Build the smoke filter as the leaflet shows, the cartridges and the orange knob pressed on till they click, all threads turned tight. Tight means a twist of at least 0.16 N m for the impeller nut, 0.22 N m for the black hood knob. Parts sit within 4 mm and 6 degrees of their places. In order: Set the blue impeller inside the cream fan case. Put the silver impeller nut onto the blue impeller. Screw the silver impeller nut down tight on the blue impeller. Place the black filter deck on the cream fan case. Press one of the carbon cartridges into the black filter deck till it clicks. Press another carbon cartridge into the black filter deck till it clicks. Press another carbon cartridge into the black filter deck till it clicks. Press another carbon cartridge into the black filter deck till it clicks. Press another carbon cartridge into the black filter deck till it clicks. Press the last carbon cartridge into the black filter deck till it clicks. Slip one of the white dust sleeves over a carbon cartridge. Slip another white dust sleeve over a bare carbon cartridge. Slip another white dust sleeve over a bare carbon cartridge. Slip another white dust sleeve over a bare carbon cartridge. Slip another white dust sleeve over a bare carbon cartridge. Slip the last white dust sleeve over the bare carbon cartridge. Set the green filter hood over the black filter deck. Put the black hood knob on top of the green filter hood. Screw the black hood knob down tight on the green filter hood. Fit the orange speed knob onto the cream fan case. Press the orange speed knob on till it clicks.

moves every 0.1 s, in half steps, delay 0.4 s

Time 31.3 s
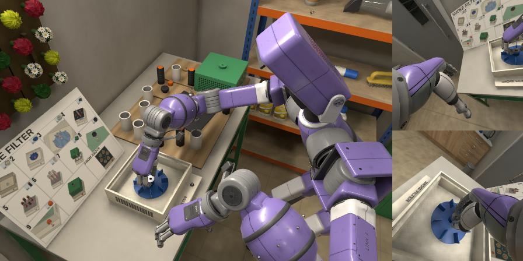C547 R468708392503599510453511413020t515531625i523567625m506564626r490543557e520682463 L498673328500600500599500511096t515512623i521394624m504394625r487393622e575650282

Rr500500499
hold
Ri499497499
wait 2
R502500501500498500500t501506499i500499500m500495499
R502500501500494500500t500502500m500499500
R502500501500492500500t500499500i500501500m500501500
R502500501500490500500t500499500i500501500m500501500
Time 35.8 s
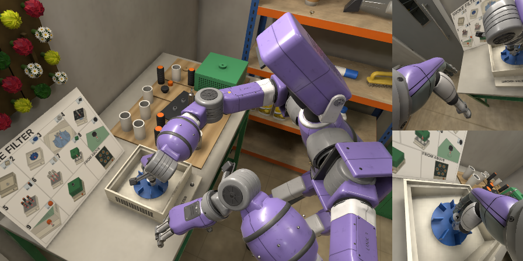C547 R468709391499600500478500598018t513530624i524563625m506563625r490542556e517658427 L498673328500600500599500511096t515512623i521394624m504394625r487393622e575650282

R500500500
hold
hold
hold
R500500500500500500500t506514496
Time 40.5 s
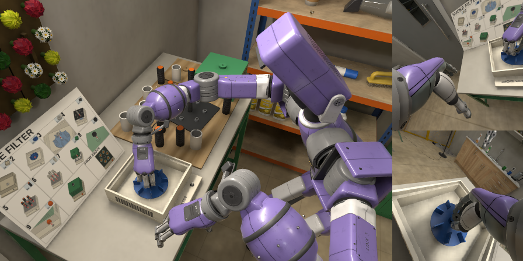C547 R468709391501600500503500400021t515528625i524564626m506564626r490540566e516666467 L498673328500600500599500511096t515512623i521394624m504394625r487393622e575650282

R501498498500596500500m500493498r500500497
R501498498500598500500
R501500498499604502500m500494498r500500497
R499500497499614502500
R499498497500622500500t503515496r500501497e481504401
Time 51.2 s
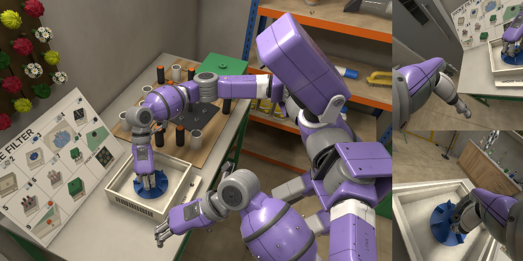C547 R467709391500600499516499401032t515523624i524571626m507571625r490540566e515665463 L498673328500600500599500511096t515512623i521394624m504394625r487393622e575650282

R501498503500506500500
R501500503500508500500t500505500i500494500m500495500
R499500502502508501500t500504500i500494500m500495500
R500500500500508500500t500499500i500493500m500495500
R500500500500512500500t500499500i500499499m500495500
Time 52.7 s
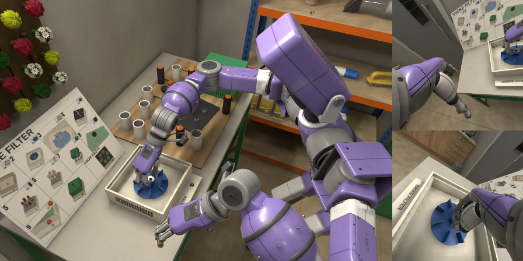C547 R468709391500600501431501428018t514529624i524562626m506562625r490540563e518662476 L498673328500600500599500511096t515512623i521394624m504394625r487393622e575650282

R499500497502622501500
R499500497502622501500e494498383
R501500498504624501500t505518495i498492497m500495497r500501498e500468372
R501500498504620500500e510450374
R498498499502608501500
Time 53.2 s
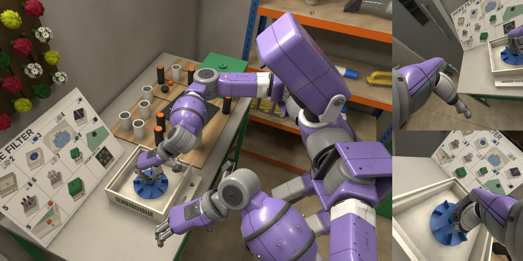C547 R468709391500600500402500518018t513528624i524561626m506562625r490541559e515662462 L498673328500600500599500511096t515512623i521394624m504394625r487393622e575650282

R498498499502596501500r500502499e529496393
R500498500502568501500
R500498500502534501500
R500498500500510500500
hold
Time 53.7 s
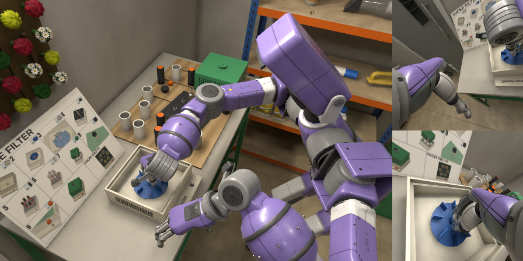C547 R468710391500600501466499594019t513528624i523561626m507562625r490542556e516657433 L498673328500600500599500511096t515512623i521394624m504394625r487393622e574650282

Rt506517495
R498498499500498500500t503508498i500496499m500497499
R497498501500494500500t499500500i500501500m500501500
R497498501500490500500t500499500
R497500501501488498500t500498500i499502500m500502500
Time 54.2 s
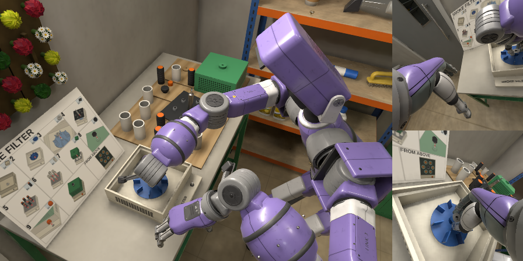C547 R468710391500600501489499599019t513528624i524562626m507563625r490544555e519657422 L498673328500600500599500511096t515512623i521394624m504394625r487393622e574650282

R500498500499466497500t501499500i500502500m500502500
R498492499496432499500t501497500i500504500m500504500e477468579
R499490502496408499500t501496500i500507500m500505500r500498504e477454598
R501494503499392497500t501498500r500497506e484458607
R503500499499382497500t501499500r500498507
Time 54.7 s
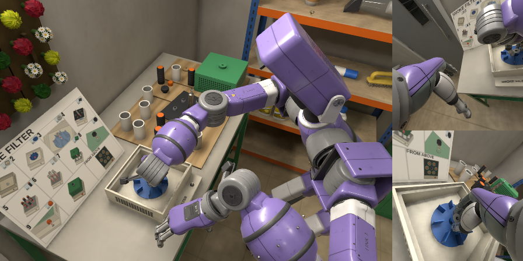C547 R467709391500600502480498598023t512525624i523563626m507564625r490544555e518657424 L498673328500600500599500511096t515512623i521394624m504394625r487393622e574650282

R501500498498380499500t501501500m500501500r500499506
R502502501498378499500r500499505
R500500500498378499500
R500500500498380499500t501500500e516508589
R500498500498394499500
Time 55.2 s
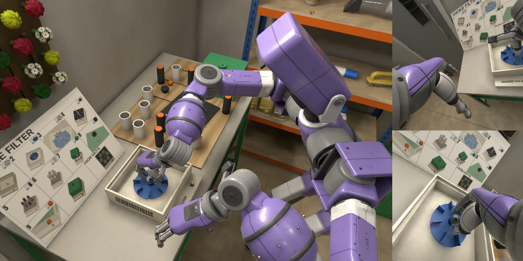C547 R467708391500600500406500534033t514523624i523571626m507570625r490541563e514649454 L498673328500600500599500511096t515512623i521394624m504394625r487393622e575650282

R498498499498406499500
R498500499498414499500
R496500500498416499500
R496500500498416499500
R496500499498412499500
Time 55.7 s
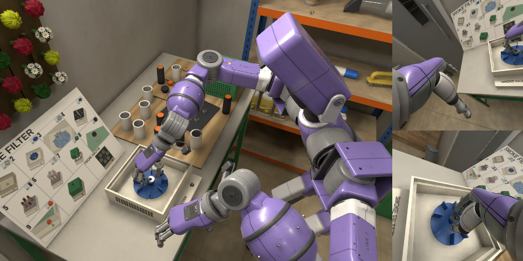C547 R468708391500600501417501445032t515523625i523571626m507570625r490540566e517650473 L498673328500600500599500511096t515512623i521394624m504394625r487393622e575650282

R499504497498406499500e487566442
R501508498498406499500
R502510501498438499500
hold
R502502501
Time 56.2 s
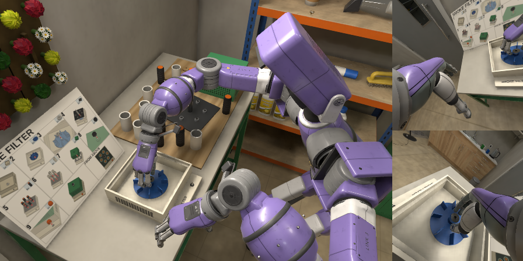C547 R467708391500600501480501402032t515523625i523571626m507570625r490540566e517657473 L498673328500600500599500511096t515512623i521394624m504394625r487393622e575650282

hold
Rt500503500i500495499m500498500
R499502502502504501500t500505500i500493499m500495500
R499502502502506501500t500505500
R500502500500506500500t500505500i500496500m500495500
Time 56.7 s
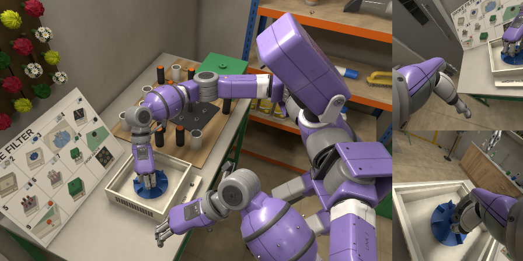C547 R468709391500600499516499401032t515523625i523571626m507570625r490540566e515665463 L498673328500600500599500511096t515512623i521394624m504394625r487393622e575650282

R500502500500506500500t500505500i500501500m500495500
R500502500500508500500t500500499m500495500
R500500500500514500500t500503499i500498500m500499500
R500502500500542500500t501509497i500495499m499496498r500501498
R499502502500574500500t501511498r500500497
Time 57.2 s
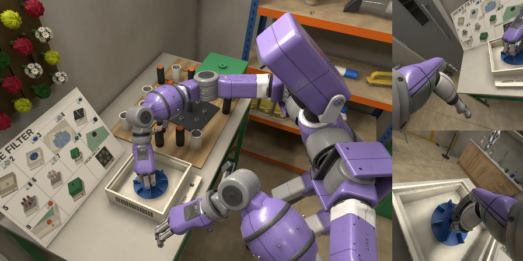C547 R468710391500600500513500401022t515528625i523565625m507565625r490540566e515665464 L498673328500600500599500511096t515512623i521394624m504394625r487393622e575650282

R501500503499592502500t501508498
R502500501499592502500t502508498i499495499r500500497e511486540
R501500498497590501500t502510498i498493499m500495498r500500497
R501500498498594499500t502511497i498493498
R500500500500600500500t503513497i498493498m500494498r500501497
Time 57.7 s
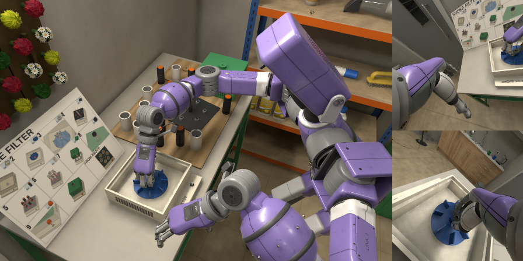C547 R468710392500600501474501404019t515530624i524565625m506563625r490540564e517664471 L498673328500600500599500511096t515512623i521394624m504394625r487393622e575650282

R499500497500604500500t503514496i499492497m500494497
R498500499499612502500r500501497
R498500499501618503500r500501497e482504404
R498500499501624503500i498493498m500495498
R498500499502624501500e493498376
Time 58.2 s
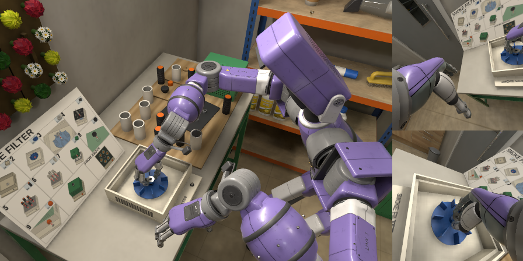C547 R468710392500600500410500457019t515530624i524564625m506563625r490541559e518661474 L498673328500600500599500511096t515512623i521394624m504394625r487393622e575650282

R498500499502622501500e500470374
R498500499502618501500e509452378
R497498501502608501500
R497498501502598501500e528494389
R499498502500570500500t506516495r500501500
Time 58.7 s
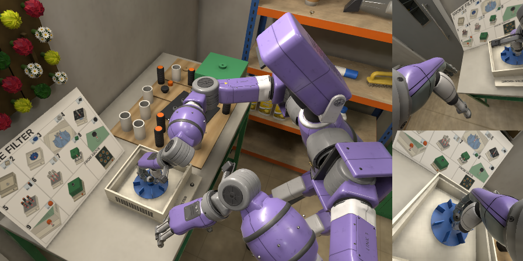C547 R468710391499600501426499567018t513529624i524563625m506562624r490542556e514660444 L498673328500600500599500511096t515512623i521394624m504394625r487393622e574650282

R499498502500536500500
hold
hold
R500500500500500500500
Rt507515496
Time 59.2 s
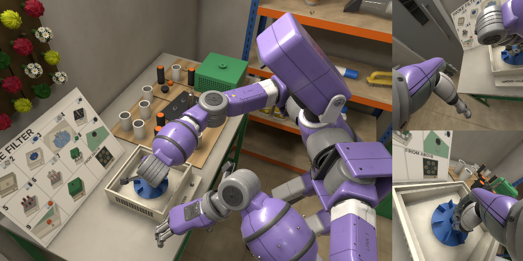C547 R468710391499600501487498599018t513530624i524563625m506563625r490543556e519657424 L498673328500600500599500511096t515512623i521394624m504394625r487393622e575650282

hold
hold
hold
R497500501501498498500t503508498i499496499m500497499
R497500503501494498500t500501500i500499500m500499500
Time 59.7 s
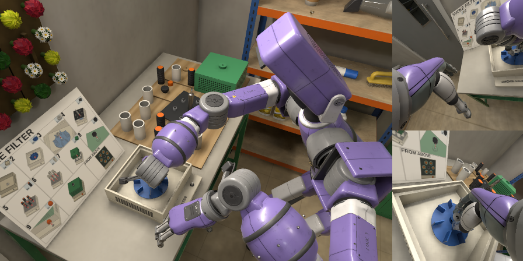C547 R468710391499600502488498599018t514530624i524563625m506563625r490543556e519658422 L498673328500600500599500511096t515512623i521394624m504394625r487393622e575650282

R497500503499490497500t500499500i500501500m500501500
R499498502499482497500t500499500i500502500m500502500
R499494502499452497500t500499500i500503500m500502500
R499490502497422497500t500499500i500504500m500503500e475462585
R499492502497402497500t500497499i500504500m500504500e478456599
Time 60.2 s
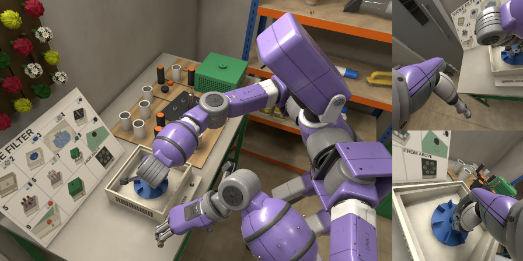C547 R468710391499600502485498599020t514528624i524564625m505563625r490543556e519657423 L498673328500600500599500511096t515512623i521394624m504394625r487393622e575650282

R501496503500390496500t500497499e486466606
R502500501500378496500
R502500501499378497500t500499500m500501500r500499501
R502500501499378497500r500498505
R502498501499376497500i500501500m501501500r500497506
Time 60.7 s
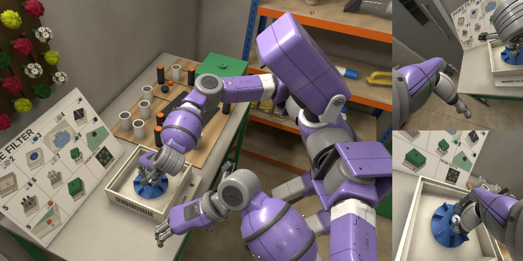C547 R467708391499600501424499565029t514524624i524569625m505568625r490543556e514650445 L498673328500600500599500511096t515512623i521394624m504394625r487393622e575650282

R500498500498384499500m501501500r500498506e516506578
R498498499498394499500r500499505
R498500499498404499500m500501500r500500504
R497500501496412499500
R496500500496414499500
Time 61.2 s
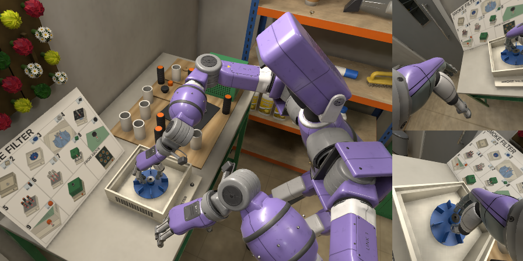C547 R468708392501600501404501472032t514523624i524570625m506569625r490540561e516650467 L498673328500600500599500511096t515512623i521394624m504394625r487393622e575650282

R496498499498414499500
R499502497498410499500e490556458
R498506499498402499500e488564429
R500510500498418499500
R503506499498460499500
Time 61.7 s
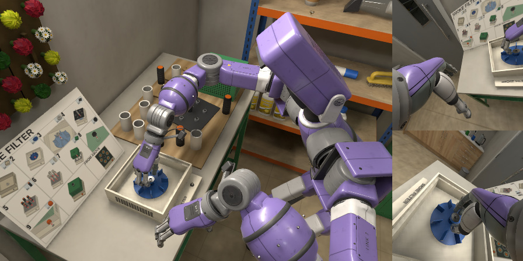C547 R468708392500600501457501410032t514523624i524570625m506570625r490540566e518655476 L498673328500600500599500511096t515512623i521394624m504394625r487393622e575650282

R502500501500490500500
hold
R498500499502500501500
hold
hold
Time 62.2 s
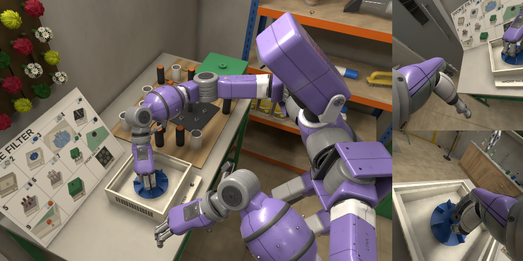C547 R468710391500600499516499401032t514523624i524570625m506570625r490540566e515665463 L498673328500600500599500511096t515512623i521394624m504394625r487393622e575649282

hold
R502500501500504500500t501502500i500498500m500498500
R503500499500506500500t501504500i500496500m500496500
R501502498500506500500i500496500m500496500
R500500500500506500500t500503500i500496500m500496500
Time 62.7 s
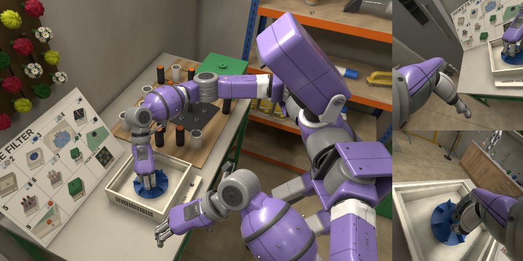C547 R468709392500600500516500401032t514523624i524570625m506570625r490540566e515665462 L498673328500600500599500511096t515512623i521394624m504394625r487393622e575650282

R499500502500508500500t500503500i500496500m500496500
R500500500500514500500i500496500m500496500
R500502500500544500500t500503501i500501500m501500500
R499500502500576500500t500499500i500499500m500499500
R499500502500594500500t501509498i499495499m500496499r500500499
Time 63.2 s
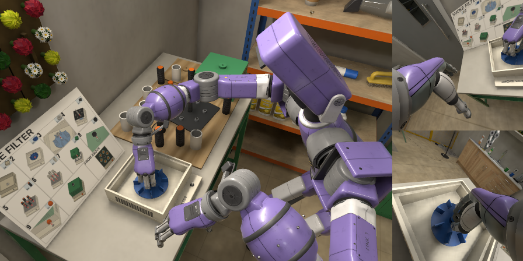C547 R468710391500600500511500401024t515527624i524566625m506566625r490540566e516665464 L498673328500600500599500511096t515512623i521394624m504394625r487393622e575650282

R502498501500594500500t502518494i498489497m499491496r500500497
R501500498499590502500t503524492i498487496m499488495
R501500498497594501500r500500497
R501498498498598499500t504523492i498486496m500488496r500500497
R501500498500606500500
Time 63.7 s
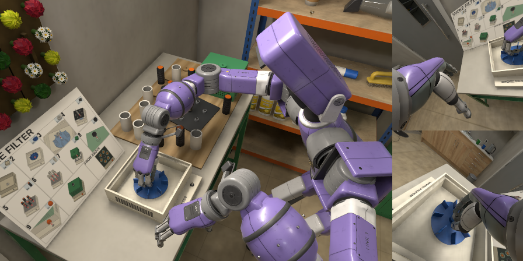C547 R468710392500600501456501410020t515529624i524565626m506564625r490540565e518664474 L498673329500600500599500511096t515512623i521394624m504394625r487393622e575650282

R499500497502616501500r500501497
R499500497500622500500r500501497
R499500497500622500500e487506391
R499500497502624501500t504525491i498488496m499490496r500501497e494496383
R501500498503624499500e501468377
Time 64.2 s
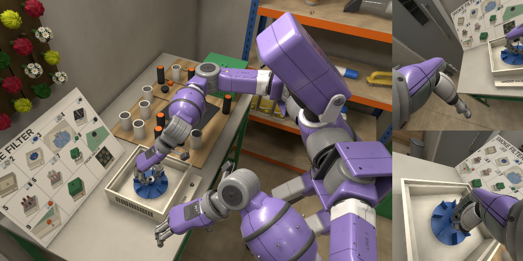C547 R468710392500600500401500488018t514530624i523563626m507562625r490540560e516662467 L498673329500600500599500511096t515512623i521394624m504394625r487393622e575650282

R501500498503618499500e510450380
R498500499503608499500i499489496r500501499e520458384
R498498499502598501500
R500498500502564501500
R500500500500528500500
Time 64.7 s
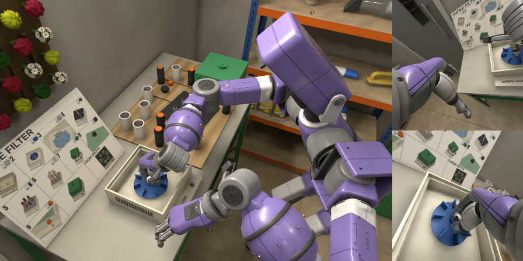C547 R468710391500600499435501576018t513529624i523562625m506561625r490542556e514660444 L498672328500600500599500511096t515512623i521394624m504394625r487393622e575650282

hold
Rt507525491m500490495
R500500500500500500500
hold
hold
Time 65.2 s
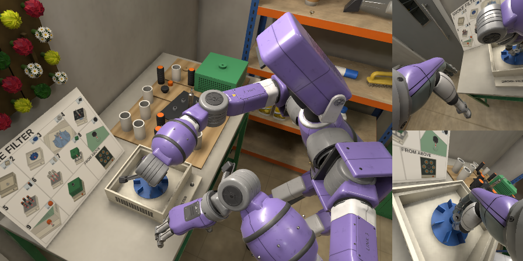C547 R468710391499600500487500599017t512529624i524562625m506562625r490543556e519656423 L498673328500600500599500511096t515512623i521394624m504394625r487393622e575650282

hold
Rt507523492
R497500501501498498500t503511497i499495498m500495498
R497498501499496497500t499500500i500501500m500500501
R497498501499492497500t500499500m500501500
R497498501499482497500t500499500i500502500m500502500
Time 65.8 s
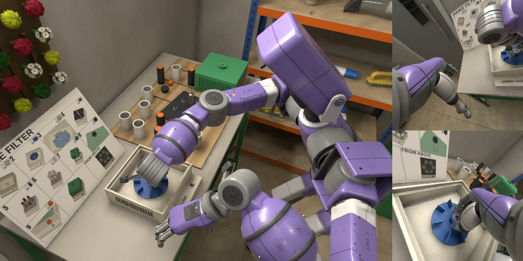C547 R468710391498600500487500599017t513530624i524562625m506562625r490543556e518656424 L498673328500600500599500511096t515512623i521394624m504394625r487393622e575650282

R497496501501448496500t501499499i500502500m500502499
R497492501501414496500t501498500i500504500m500504500
R499492502499394497500t501495500i500506500m500507500r500499504e479474608
R502496501499386497500t502495500m500505500r500499505e487468610
R503500499499382497500r500500506
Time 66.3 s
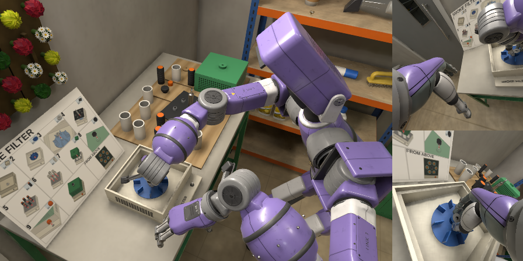C547 R468710391499600500480500598022t512527624i524564625m506563626r490543556e518656426 L498673328500600500599500511096t515512623i521394624m504394625r487393622e575650282

R503500499499376497500t501500500r500499506
R502500501498378499500t500502500e511494609
R501500503498378499500r500498504
R500500500498390499500
R498500499497400497500e513504552
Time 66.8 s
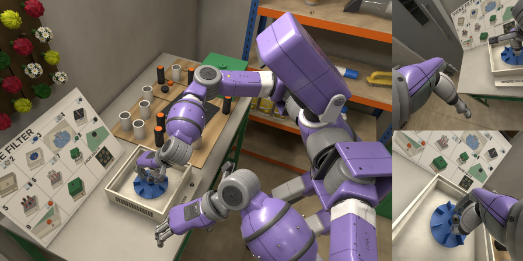C547 R467708391500600501409500542034t515521624i524570625m506570625r490542560e514650452 L498673328500600500599500511096t515512623i521394624m504394625r487393622e575650282

R498498499497412497500
R497498501496414499500
R498500499498416499500
R496500499498418499500
R497502497498412499500e492566459
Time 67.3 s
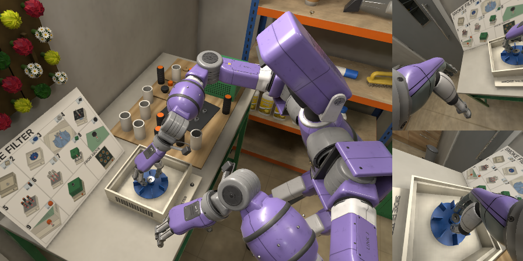C547 R468709391501600502417501444032t515523624i524570625m506570625r490540566e517650473 L498673328500600500599500511096t515512623i521394624m504394625r487393622e575649282

R498508499498402499500e486568429
R502512501498420499500
R503504499498458499500
hold
hold
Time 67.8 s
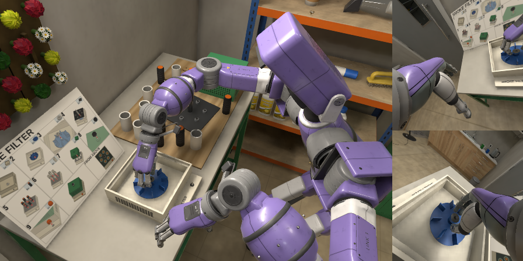C547 R467708391500600501488501401032t515523624i524570625m506570625r490540566e516663468 L498673328500600500599500511096t515512623i521394624m504394625r487393622e575649282

hold
hold
R500502500500502500500t500502500i500497500m500497500
R500504500500506500500t500504500i500495500m500495500
R500504500502508501500
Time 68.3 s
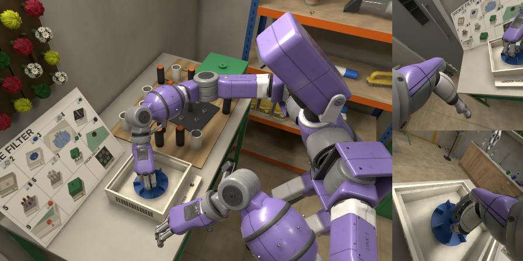C547 R468709391501600500516500401032t515523624i524570625m506570625r490540566e515665463 L498673328500600500599500511096t515512623i521394624m504394625r487393622e575650282

R500502500502508501500t500504500i500495500m500495500
R500500500500506500500t500503500i500495500m500495500
R500500500500510500500t500503500i500495500m500495500
R500500500500528500500i499498499m500498499
R499500502500546500500t501513497i498495498m500495497r500501498
R499500502500556500500t503523492i498491496m500491495r500500497
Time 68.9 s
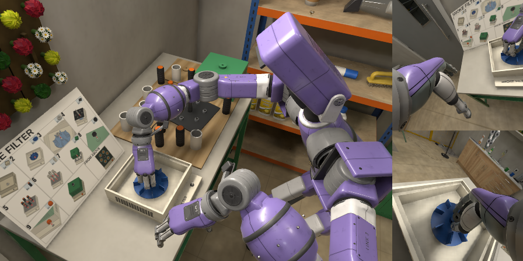C547 R468710391500600501511500401023t515527624i524565625m506565625r490540566e516665464 L498673328500600500599500511096t515512623i521394624m504394625r487393622e575650282

R500500500497556501500t503524491i498489496m499488495
R498498499497558501500t503524492i498487496m499487495r500500497e507480533
R498498499500556500500r500500497
R498498499500558500500
R500498500500558500500t503524491m500489495r500501497
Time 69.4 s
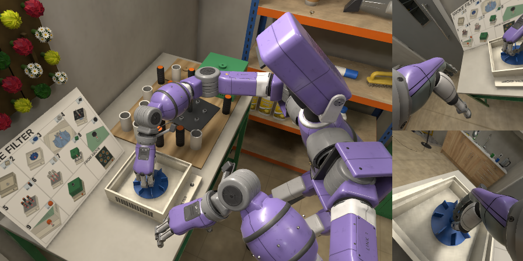C547 R468710391501600501482501402019t515529624i524563625m506563625r490540564e517664471 L498673328500600500599500511096t515512623i521394624m504394625r487393622e575650282

R500498500500558500500
R501498498500556500500
R501498498499556502500r500501497e495490485
R499498497499556502500
R499498497500558500500
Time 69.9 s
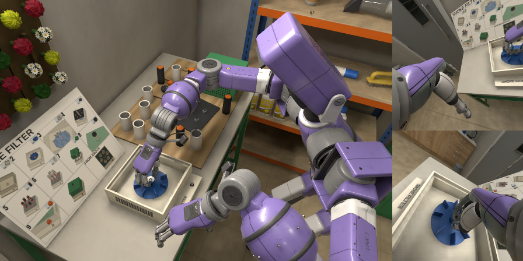C547 R468710391500600500436500423018t515529624i524563625m506561625r490540560e518660476 L498673328500600500599500511096t515512623i521394624m504394625r487393622e575649282

R499498497500558500500r500501499
R499498497500558500500
R498498499500556500500e491496456
R498498499500556500500
R499498497500558500500
